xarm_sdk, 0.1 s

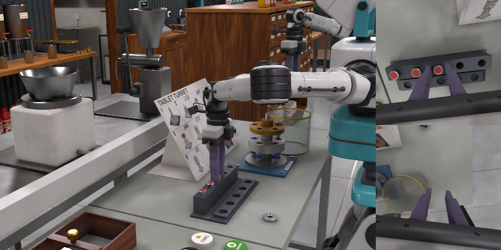R 360 -335 248, 0 0 -100, -26 -97 0, 35. L 416 306 71, 0 0 -100, 3 -100 0, 34. Base. Camera -76 1468 614, 43 -85 -29, -89 -45 -2
right.set_servo_cartesian([359.6, -334.9, 247.5, -179.8, 0.0, -14.9])
right.set_gripper_position(234)
left.set_servo_cartesian([415.6, 306.5, 71.3, 179.8, -0.1, 2.0])
left.set_gripper_position(226)
base.move(0.0, 0.0, 0.0)

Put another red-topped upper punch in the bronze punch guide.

right.set_servo_cartesian([359.5, -334.9, 247.4, -179.8, 0.0, -14.9])
left.set_servo_cartesian([415.2, 306.3, 71.2, 179.8, 0.0, 2.0])
left.set_gripper_position(0)
base.move(0.1, 0.0, 0.0)
